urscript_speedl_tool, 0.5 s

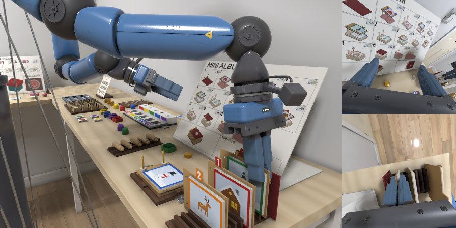R 148 211 390, 11 98 -18, -86 0 -51, 7. L 12 132 721, 90 42 -11, 5 -35 -94, 88. Base. Camera 317, 0 26 97, 100 2 0

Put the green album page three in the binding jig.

speedl(in_tool([0.029, 0.000, -0.161, 0.01, -0.05, 0.03]), a=5) # right
rq_move(237) # right
speedl(in_tool([0.000, 0.000, 0.000, 0.00, 0.00, 0.00]), a=5) # left
rq_move(18) # left
set_base([0.000, 0.000, 0.000])
